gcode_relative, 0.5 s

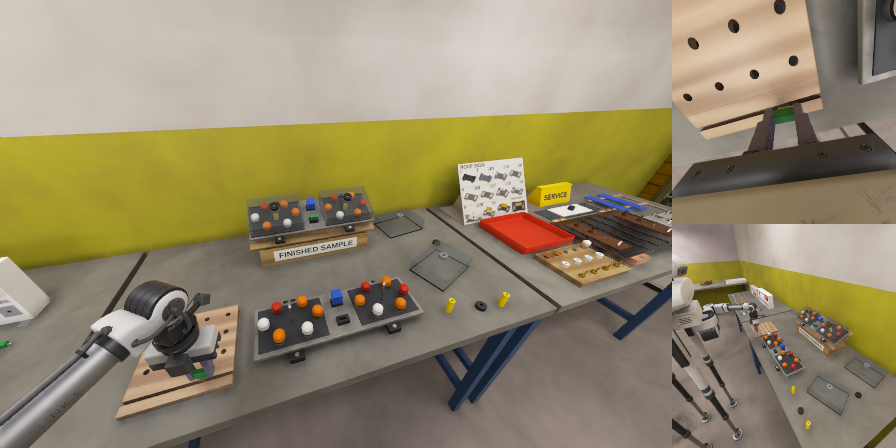R 573 185 51, 0 0 -100, -8 -100 -1, 26. Base. Camera 256 -26 581, 81 -25 -53, -29 -96 0

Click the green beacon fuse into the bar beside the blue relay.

G91 G1 X10.7 Y-90.0 Z47.8 A0.2 B-0.1 C1.0 S17.5
